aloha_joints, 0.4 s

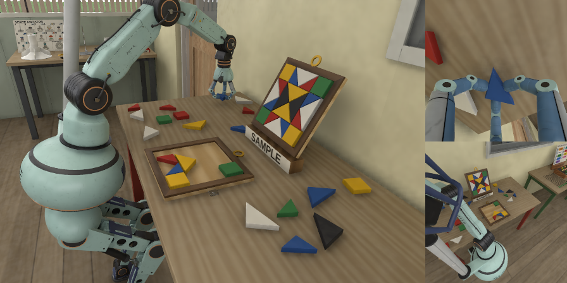R joints -19 33 77 -4 59 -96, 537 189 852, 0 1 -100, -45 89 0, 28, tips 0 -22 132, 19 10 131, -19 11 132. Torso joints 155. Base. Camera -36 -1009 1323, 36 81 -47, 92 -39 2
[-0.333, 0.576, 1.340, -0.068, 1.034, -1.682, 0.20, 0.000, -0.022, 0.132, 0.019, 0.010, 0.131, -0.019, 0.011, 0.132, 0.155, 0.000, 0.000, 0.000]

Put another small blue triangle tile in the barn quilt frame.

[-0.242, 0.416, 1.556, -0.054, 0.975, -1.193, 0.09, 0.000, -0.019, 0.130, 0.012, 0.007, 0.128, -0.013, 0.008, 0.128, 0.155, 0.000, 0.000, 0.000]
